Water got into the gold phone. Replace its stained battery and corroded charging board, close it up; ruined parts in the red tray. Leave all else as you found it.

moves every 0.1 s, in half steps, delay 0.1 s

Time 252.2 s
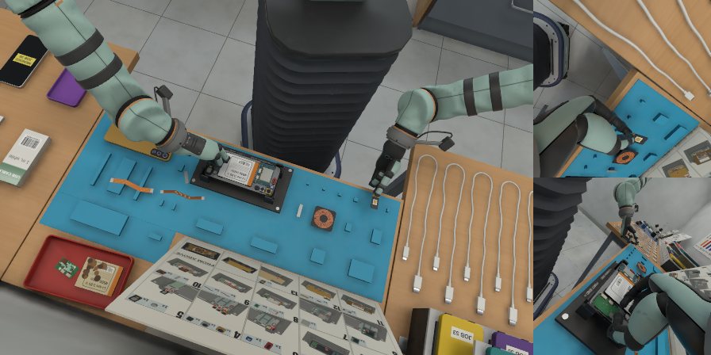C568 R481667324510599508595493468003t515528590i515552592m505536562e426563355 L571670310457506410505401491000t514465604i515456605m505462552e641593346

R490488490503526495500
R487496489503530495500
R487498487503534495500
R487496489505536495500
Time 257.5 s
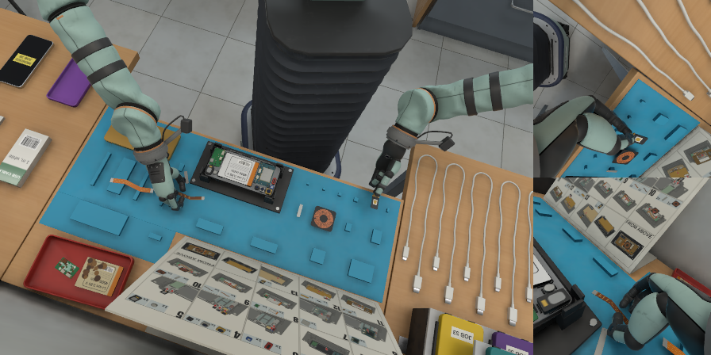C568 R466681308534594499500499400003t515528591i515551592m505536562e419595380 L572670310457506410505401491000t514465604i515456605m505462552e641593346

hold
R500498502502498500500
hold
hold
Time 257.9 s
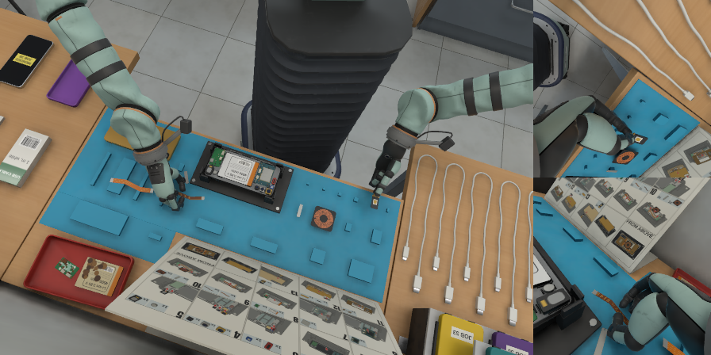C568 R466681308534594500501500400003t515528590i515551592m505536562e419594379 L572670310457506410505401491000t514465604i515456605m505462552e641593346

hold
Rt500502501i501497500
Rt500504500i501495500
hold
Rt500504500i500495500
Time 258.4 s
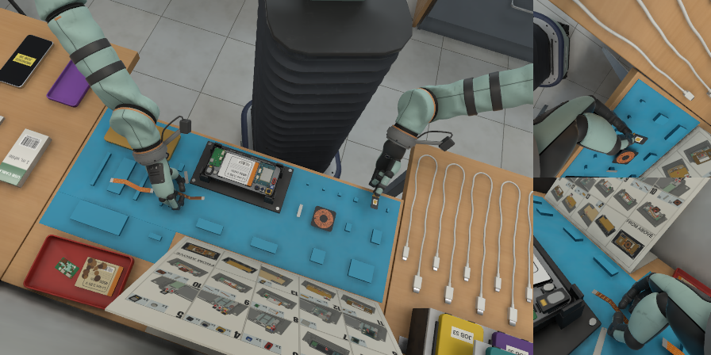C568 R466681308534594500501500400000t515530590i516547592m505536562e419593379 L571670310457506410505401491000t514465604i515456605m505462552e641593346

Rt500499500i500499500
Rt500502498i500497498m500500499
R502500502t500503498m500500497
Rt500504498i501496498
Rm500500497
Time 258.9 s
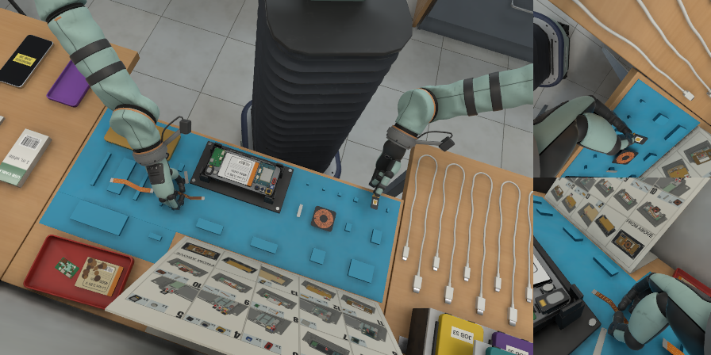C568 R466681308534594500501500400000t515531589i516545590m506536560e419594379 L571670310457506410505401491000t514465604i515456605m505462552e641593346

Rm500500497
Rt500502500i500498500
Rm500500497
hold
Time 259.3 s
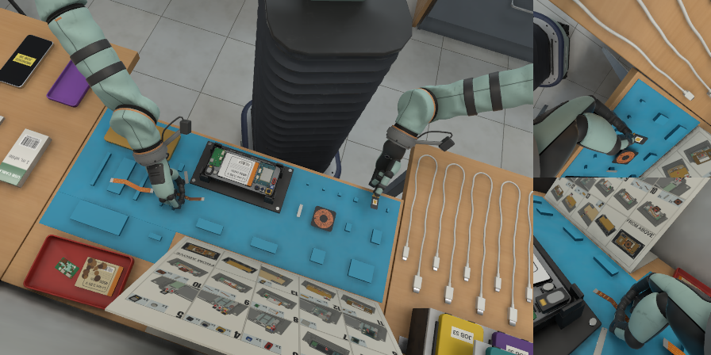C568 R466681308534594500501500400000t515533589i516543590m506536557e419594379 L571670310457506410505401491000t514465604i515456605m505462552e641593346

Rt500503499i500498499
Rm500501499
hold
Rt500501500i500499500m500501500
Rm500500501
Rm500500502
hold
Rt501500500i500501500m500500502
R500496502t500498501i499505501m500499503
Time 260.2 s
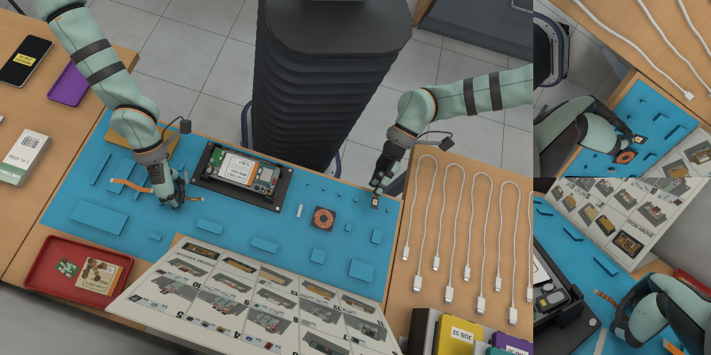C568 R466681308534594500501500400000t515533590i516543591m506537557e419594379 L571670310457506410505401491000t514465604i515456605m505462552e641593346

R502494502t500496501i499507501m500500503
R502494502
R500494502m500500502
R500494502
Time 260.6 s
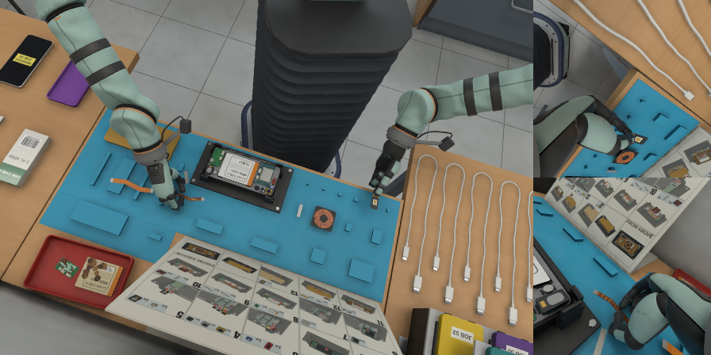C568 R466680308534594500501500400001t515529591i515549592m506537560e419593379 L571670310457506410505401491000t514465604i515456605m505462552e641593346

Rm500500502
R502496502
Rm499500502
hold
Rt500499500i500502500m500500501
R502496502500502502500
Ri500501500
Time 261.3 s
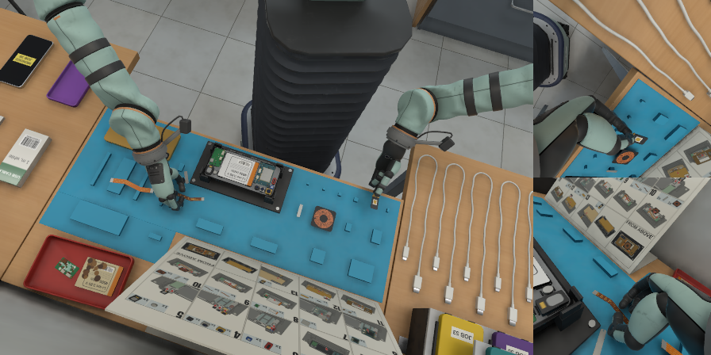C568 R466680308534594500501500400002t515529591i515551592m505537562e419593379 L571670310457506410505401491000t514465604i515456605m505462552e641593346

R502496502498500502500
R502496502499500504500
hold
R500496502498502502500
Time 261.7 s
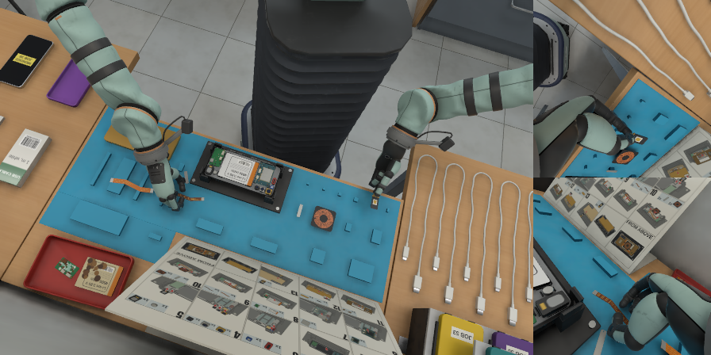C568 R466680307532595500500500400003t515528591i515551592m505537563e419594379 L571670310457506410505401491000t514465604i515456605m505462552e641593346

R500496502499502504500
hold
R502498502500500502500
R502498502499502504500
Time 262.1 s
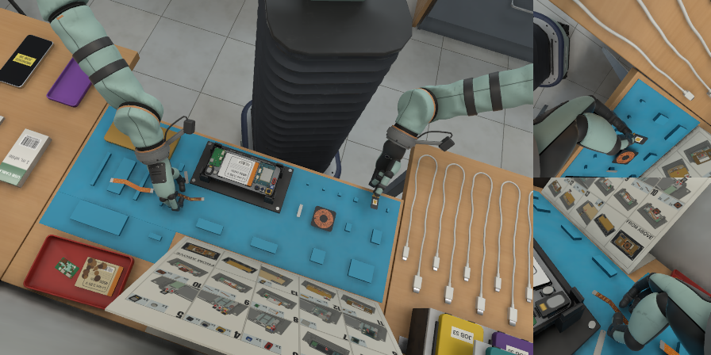C568 R466680307530595499499499400003t515528591i515551592m506537563e419594379 L571670310457506410505401491000t514465604i515456605m505462552e641593346

hold
hold
R502496502500500502500
R502496502499502504500
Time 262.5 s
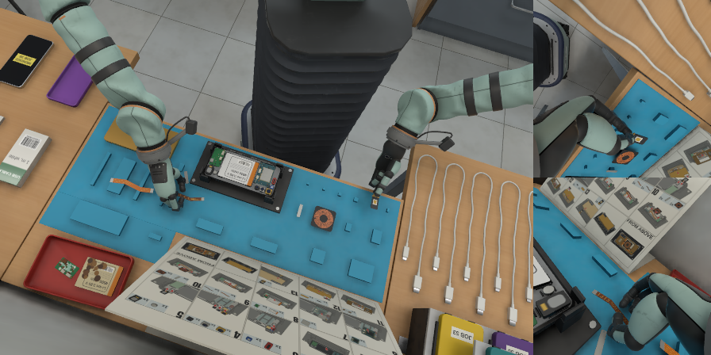C568 R466680307528596499498499400003t515528591i515551592m506537563e419595380 L571670310457506410505401491000t514465604i515456605m505462552e641593346

R502496502499502504500
hold
R503496503500500502500
R502496502499500504500
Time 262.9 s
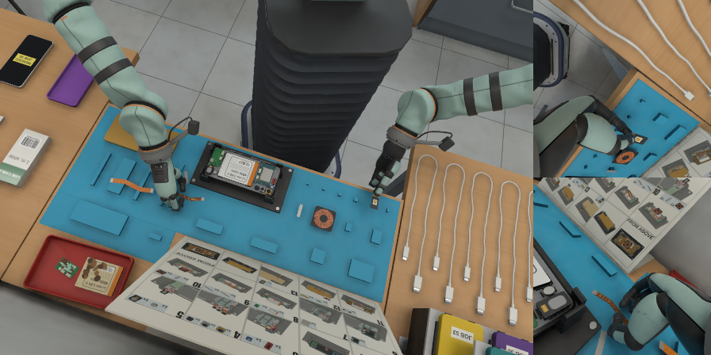C568 R466680307526597498498499400003t515528591i515551592m506537563e419595380 L571670310457506410505401491000t514465604i515456605m505462552e641593346

R500496502499502504500
hold
R502496502500500502500
R502496502499500504500
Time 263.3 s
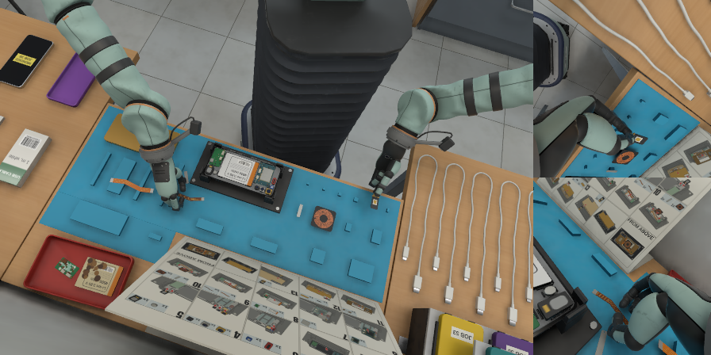C568 R466680307523597498497499400003t515528591i515551592m506537563e419596380 L571670310457506410505401491000t514465604i515456605m505462552e641593346

R502498502499502504500
hold
R500496502498500502500
R500496502499500504500e501496494
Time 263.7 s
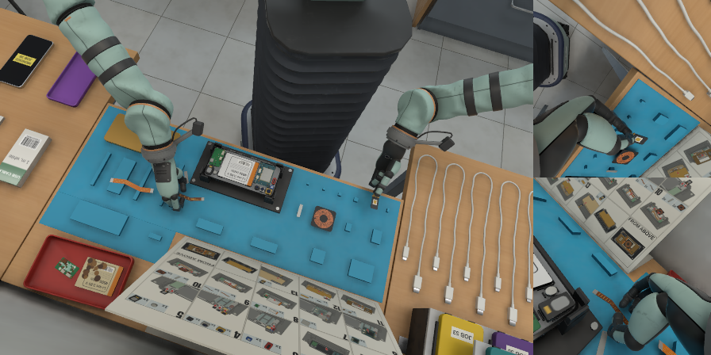C568 R466680307521598497496498400003t515528591i515551592m506537563e419597380 L571670310457506410505401491000t514465604i515456605m505462552e641593346

R502496502501502504500
hold
R502496502498502502500
hold
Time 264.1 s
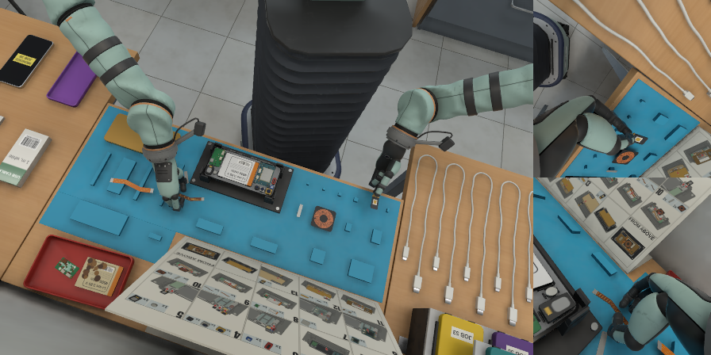C568 R466680307519598497495498400003t515528591i515551592m506537563e420596380 L571670310457506410505401491000t514465604i515456605m505462552e641593346

R500498502498500502500
R500500502500500502500
R502500502500500502500
R502500502
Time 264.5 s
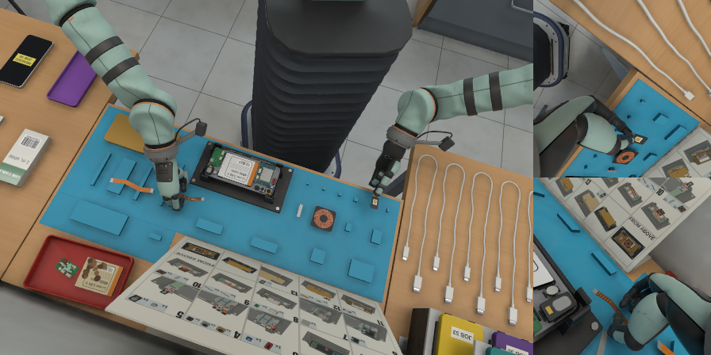C568 R466681307517598497495498400003t515528591i515551592m506537563e420597379 L571670310457506410505401491000t514465604i515456605m505462552e641593346

hold
hold
hold
R500498502502500500500
hold
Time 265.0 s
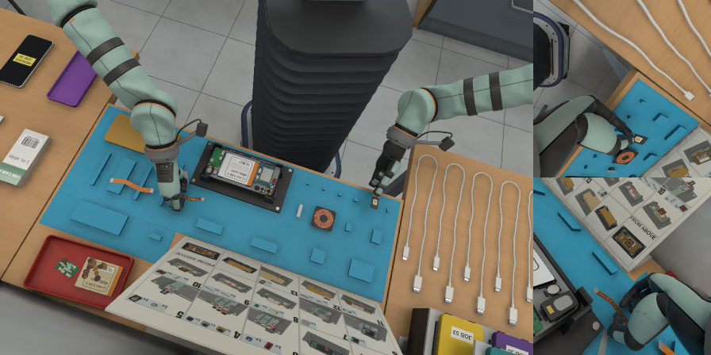C568 R466681307517598497495498400003t515528590i515551592m506537563e420597379 L572670310457506410505401491000t514465604i515456605m505462552e641593346

hold
hold
R502498502502500500500
hold
R500500502t500499501
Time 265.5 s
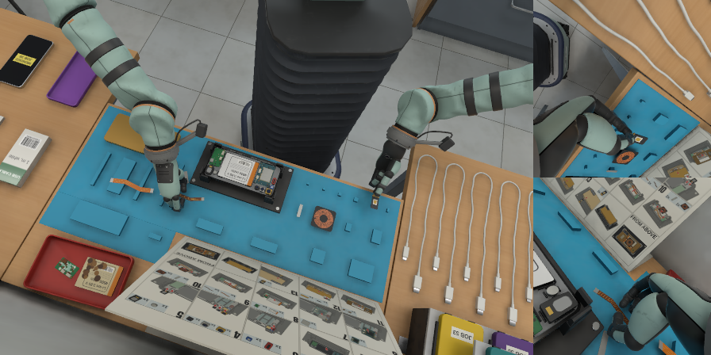C568 R466681307517598498495499400003t515528590i515551592m506537563e420596379 L571670310457506410505401491000t514465604i515456605m505462552e641593346

R501500504500502502500
hold
R501498504500502500500t499498501
R501498504500504498500
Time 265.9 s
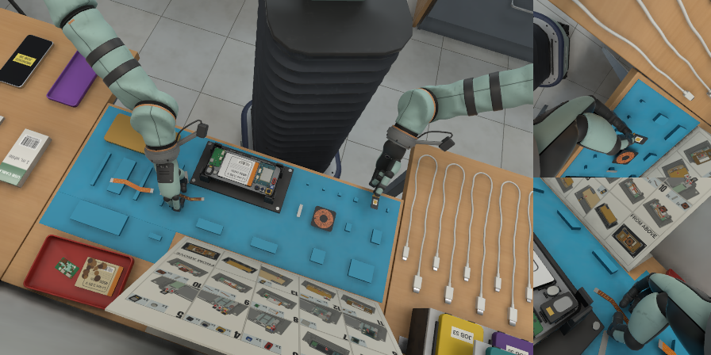C568 R466681308517599499494500400003t515529590i515551592m506537563e420597379 L572670310457506410505401491000t514465604i515456605m505462552e641593346

R501500506i499500500
R503500505500502500500t499498501
R503498505500504502500
Rt500497501
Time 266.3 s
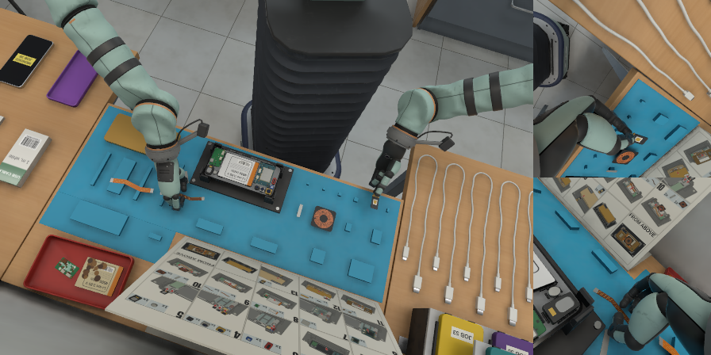C568 R466681308517599498491500400003t514528590i515551592m506537563e420597379 L572670310457506410505401491000t514465604i515456605m505462552e641593346

R501498504500502500500
R501500504500504500500
R501500506
R503498505500502500500
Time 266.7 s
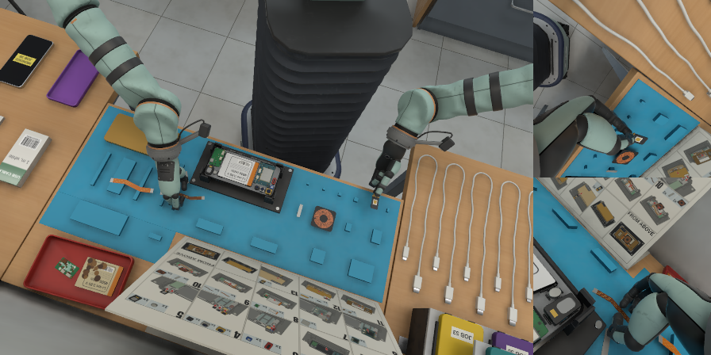C568 R466681308516599498489500401004t514527590i515551591m506537563e420598380 L572670310457506410505401491000t514465604i515456605m505462552e641593346

R503498505500504500500
hold
R501500504500502500500
R501500506500502500500
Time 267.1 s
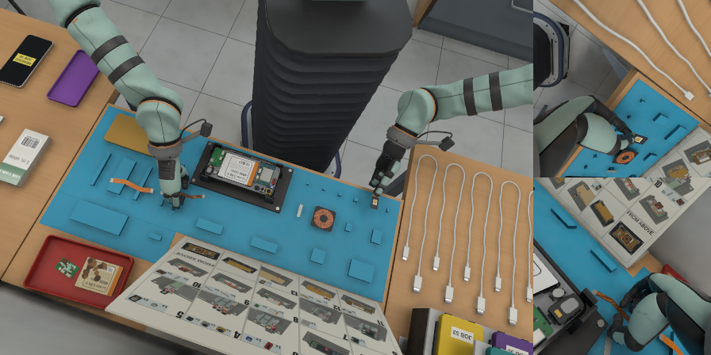C568 R466681309517599498487500401004t514527590i515551592m506537563e420598380 L572670310457506410505401491000t514465604i515456605m505462552e641593346

R501498506500504500500t500499502
hold
R501500504500502500500
R501500504500504500500
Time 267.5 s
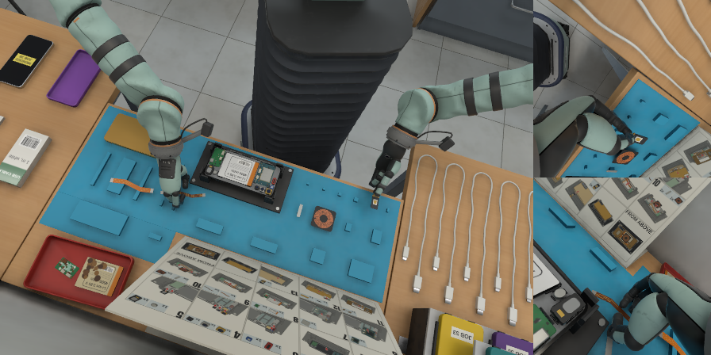C568 R466681310517599497484500401003t515528590i515551592m506537563e420599381 L572670310457506410505401491000t514465604i515456605m505462552e641593346

R501500504
R501500506498502500500
R501500506498504500500
hold
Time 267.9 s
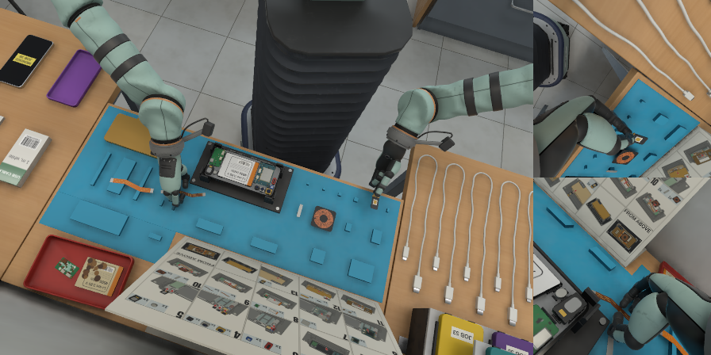C568 R466681310516599496482499402002t515529590i515551592m506537563e420600382 L572670310457506410505401491000t514465604i515456605m505462552e641593346

R503500503t500497502
hold
Rt500496502
hold
Rt500499501i500498500
Rt500503498i501496498m500500499
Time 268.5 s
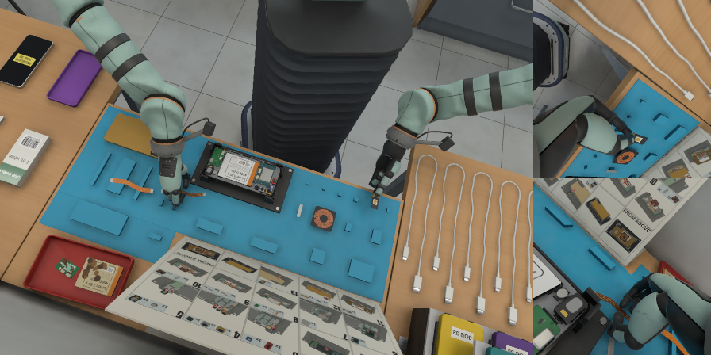C568 R466681310516599496481499402002t515529590i515551592m506537563e420600382 L572670310457506410505401491000t514465604i515456605m505462552e641593346

R500498502502502498500t501508496i502491496m500500497
R500498502t501512494i502489494
R500496502500500498500t501509496i501492496m500500497
R502496502t500496503i499505503m500500502
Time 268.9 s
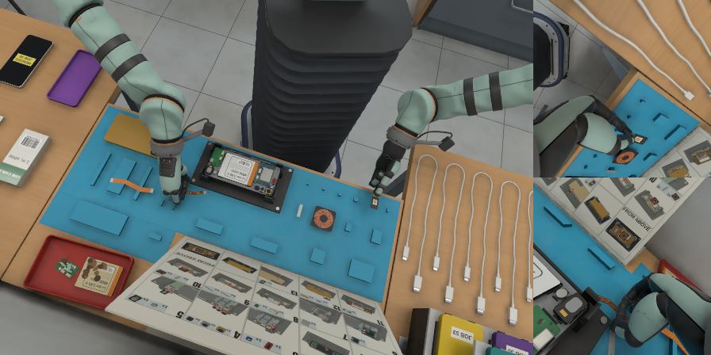C568 R466681310518598497481500402000t515535588i516544588m506537559e420600382 L571670310457506410505401491000t514465604i515456605m505462552e641593346

R502496502500500498500m500500502
Rm500500503
Rt499497501
Rt499497501
R500498502498500502500
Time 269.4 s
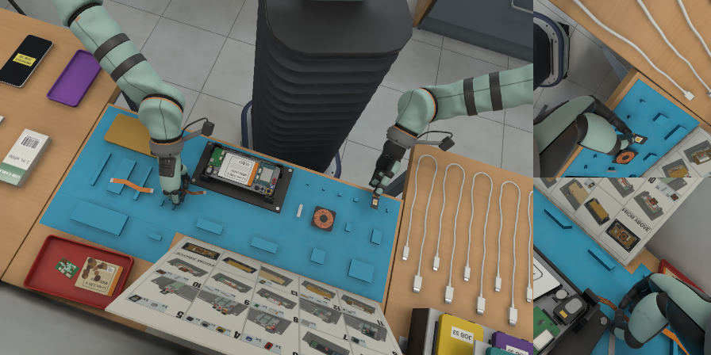C568 R467681310519598497481500402000t515532590i515549591m506537562e420600382 L572670310457506410505401491000t514465604i515456605m505462552e641593346

R500498500
hold
R500498502500500498500t500499501
hold
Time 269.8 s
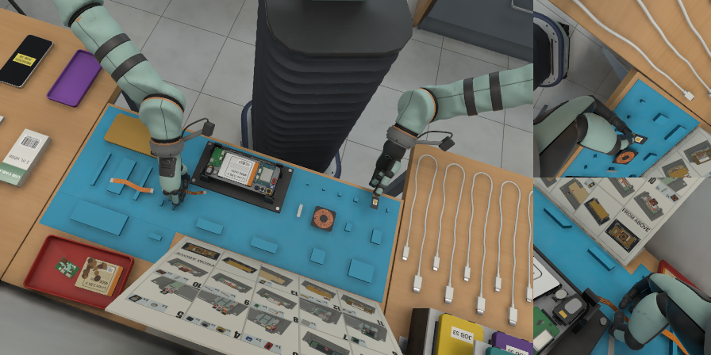C568 R467681310518598496481500402000t515530590i515549591m506537562e420600382 L572670310457506410505401491000t514465604i515456605m505462552e641593346

R500498502500500498500
hold
R500498500500500498500
R500498500499500496500
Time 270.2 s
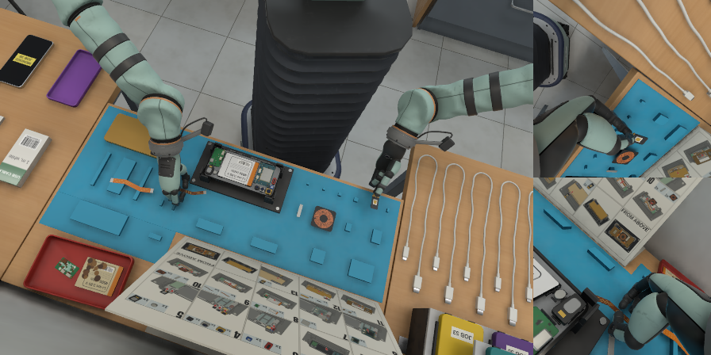C568 R466681310520598496481500402000t515530590i515549591m506537562e420600383 L572670310457506410505401491000t514465604i515456605m505462552e641593346

hold
R500498502500500498500t500499501
Rt499499501
R500498500500500498500
